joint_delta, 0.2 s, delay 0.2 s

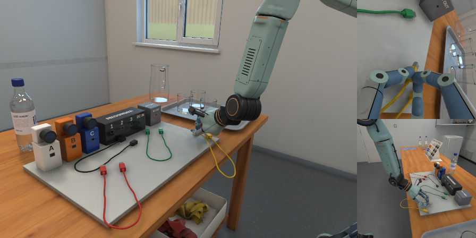R joints -21 56 109 53 -51 49, 573 72 58, 74 -36 -57, -12 -90 42, 2, tips 0 -12 145, -1 0 139, -11 9 145. Torso joints 291. Base. Camera 192 786 389, 51 -79 -34, -83 -56 5

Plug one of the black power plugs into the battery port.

R446499528468465468498t500511495i497497498m514489490
